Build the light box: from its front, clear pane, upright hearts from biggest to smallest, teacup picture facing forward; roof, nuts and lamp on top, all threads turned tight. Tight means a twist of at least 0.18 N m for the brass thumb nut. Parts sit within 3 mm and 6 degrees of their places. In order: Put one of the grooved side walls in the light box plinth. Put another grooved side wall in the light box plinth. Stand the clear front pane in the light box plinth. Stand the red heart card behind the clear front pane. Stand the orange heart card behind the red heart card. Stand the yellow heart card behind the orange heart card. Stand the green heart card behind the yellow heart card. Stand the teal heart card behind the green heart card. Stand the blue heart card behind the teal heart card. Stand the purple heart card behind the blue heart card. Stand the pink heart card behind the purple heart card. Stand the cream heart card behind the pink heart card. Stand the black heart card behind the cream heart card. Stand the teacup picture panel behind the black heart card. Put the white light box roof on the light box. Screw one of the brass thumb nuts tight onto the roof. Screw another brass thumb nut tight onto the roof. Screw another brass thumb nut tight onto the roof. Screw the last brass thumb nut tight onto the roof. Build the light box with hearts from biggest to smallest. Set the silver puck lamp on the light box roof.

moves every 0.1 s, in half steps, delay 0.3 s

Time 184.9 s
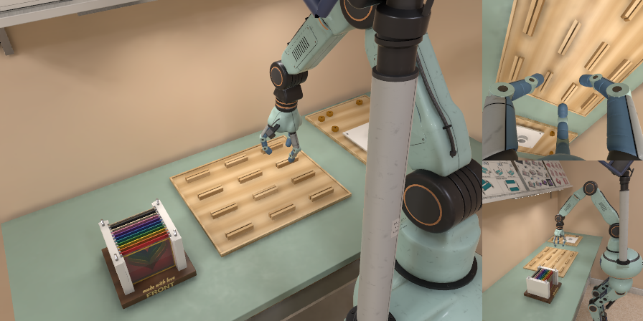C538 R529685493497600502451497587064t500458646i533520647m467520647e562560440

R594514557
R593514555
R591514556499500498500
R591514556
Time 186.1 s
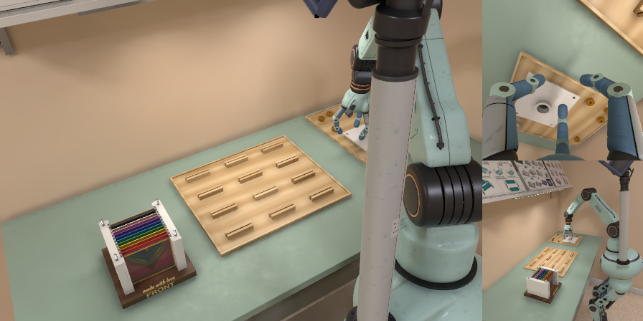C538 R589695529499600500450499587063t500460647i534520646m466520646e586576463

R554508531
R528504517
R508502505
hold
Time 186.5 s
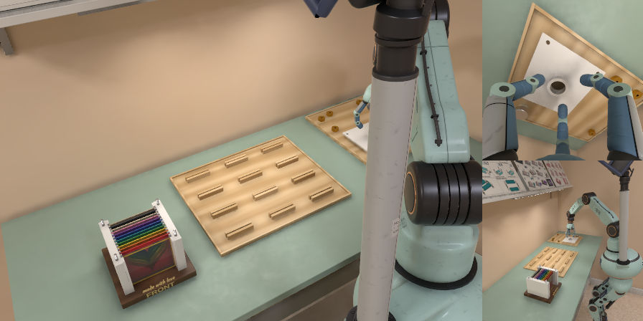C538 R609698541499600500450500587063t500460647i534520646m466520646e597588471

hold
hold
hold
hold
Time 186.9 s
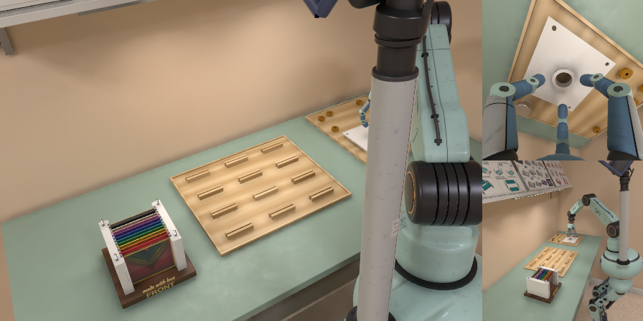C538 R611698543499600500450500587063t500460647i534520646m466520646e598588472

R496516501
R496530501
R496532501499502498500
R498530501
R500528500
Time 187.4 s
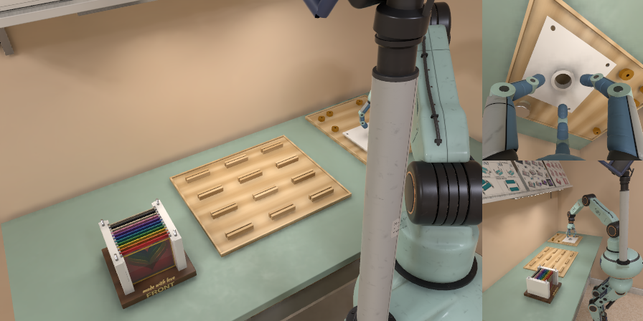C538 R611701543499600500450500587063t500460647i534520646m466520646e598589472

R500522500
R500514500
hold
hold
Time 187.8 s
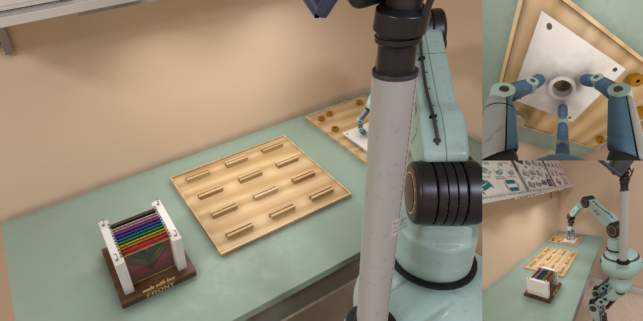C538 R610707543500600500451500587063t500460647i534520646m466520646e598594474

hold
Rt500505500i496497500m504497500
hold
Rt500505500
Rt500505500i496498500m504498500
Rt500505500i496498500m504498500
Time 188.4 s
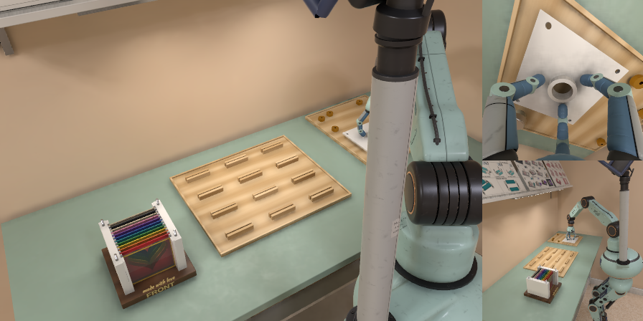C538 R610708543500600500451500587060t500462647i533519646m467519646e598594475

Rt500505500i496498500m504498500
Rt500505500i496498500m504498500
Rt500501500i496498500m504498500
Rt500501500i499499500m501499500
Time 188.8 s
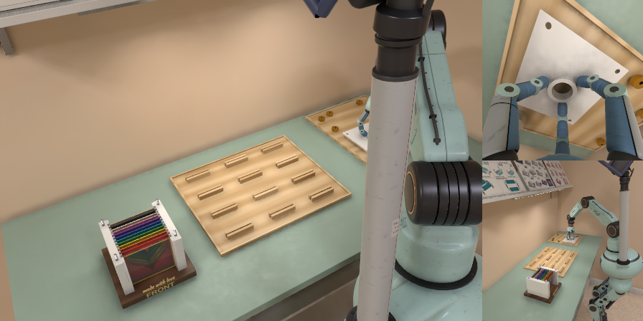C538 R610708543500600500451500587048t500468647i528516646m472516646e598594475

Rt500507498i492495497m508495497
Rt500513495i485491493m515491493
Rt500516494i481489491m520488491
hold
Rm519489492
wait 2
R499476498
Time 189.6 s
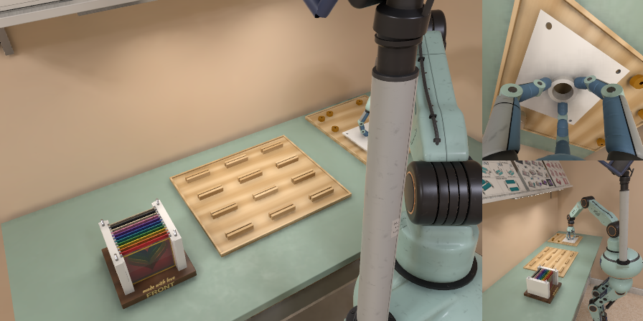C538 R610708543500600500451500587042t500472646i525514646m474515646e598594475

R494450496
R479432482
R460428466
R440436452
R427450442i481491493
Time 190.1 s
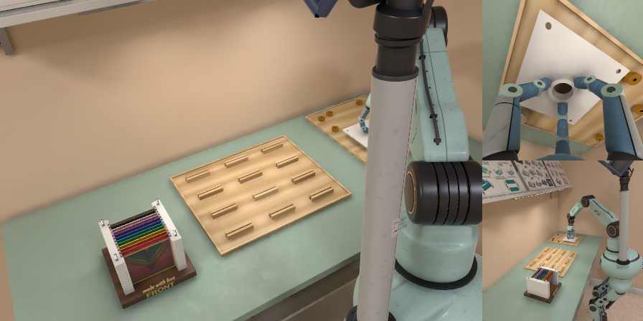C538 R609701542500600500451500587042t500472646i525514646m474515646e596587471

R421464436
R417472432
R414476429
R414480429
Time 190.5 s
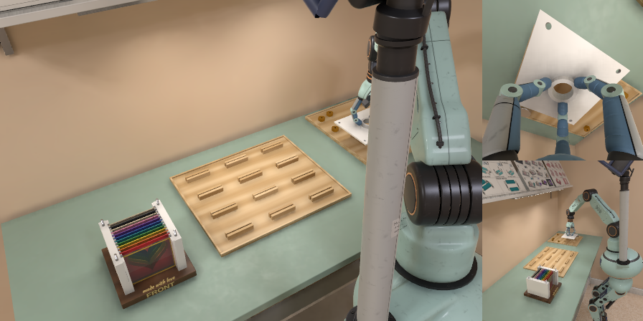C538 R596689531500600500451500587042t500472646i525514646m474515646e588572461

R415484431
R415486431
R415488431
R414488429
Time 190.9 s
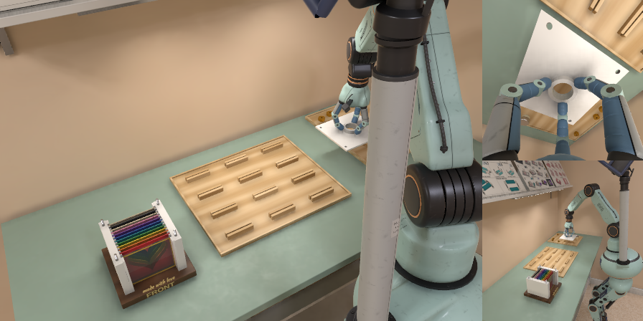C538 R580684518501600500451500587042t500472646i525514646m474515646e582565452

R414490429
R414490429
R414490429
R414490429
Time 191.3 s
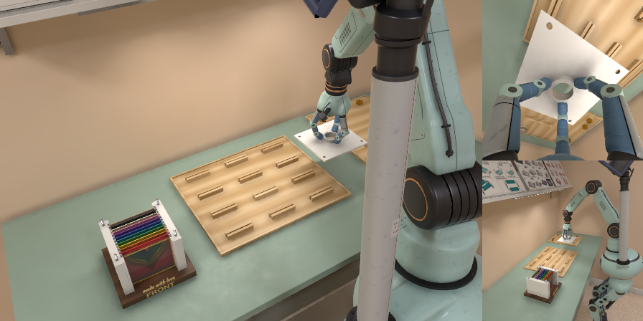C538 R561682502501600500451500587042t500472646i525514646m474515646e574558442

R415492431499502503500
R412492430
R414492429
R414490429
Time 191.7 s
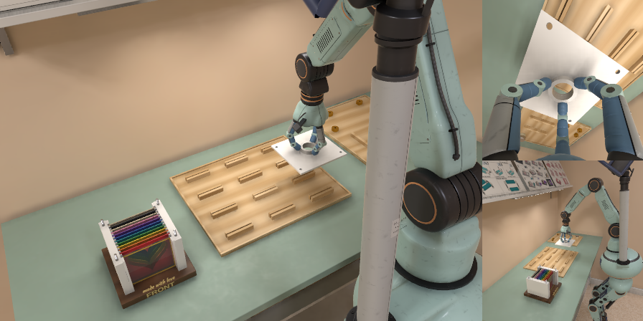C538 R540679485501600500451500587042t500472646i525514646m474515646e567554431

R413490428
R414490429
R412490430
R412490430
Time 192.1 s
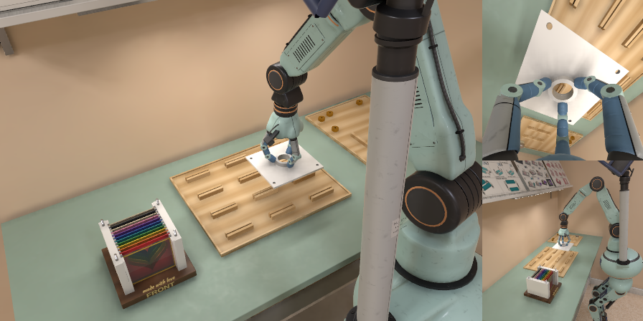C538 R522677470500600501452500588042t500472646i525514646m474515646e562552425

R415490431
R415488431
R414488429
R414490429
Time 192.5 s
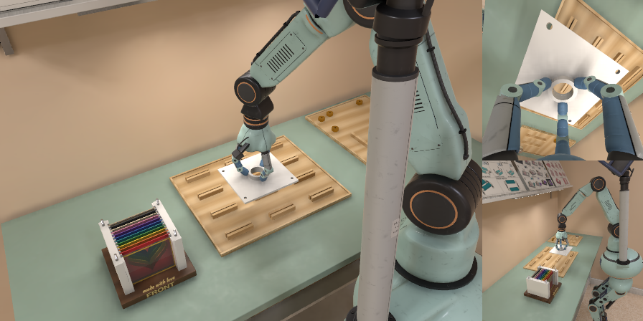C538 R505676456501600500452500588042t500472646i525514646m474515646e557553421

R414490429
R414492429
R413494428
R414496429
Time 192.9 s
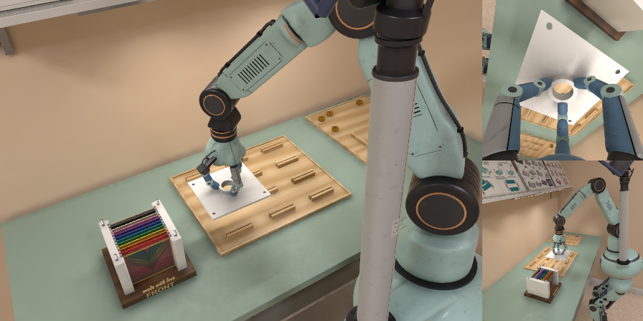C538 R487673441501600500452500588042t500472646i525514646m474515646e548555417

R417496431
R415496431
R415498431
R419500432
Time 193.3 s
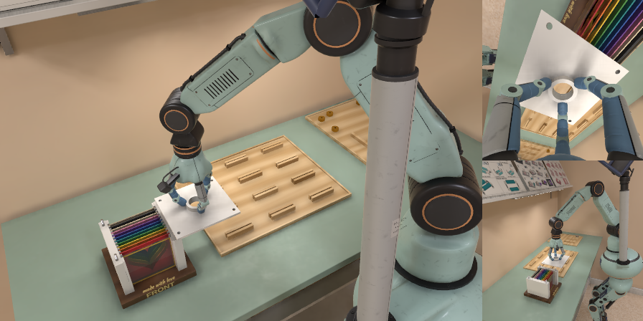C538 R468672425501600500452500588042t500472646i525514646m474515646e538560412

R432498442
R447498456
R472498476499502503500
R491500493
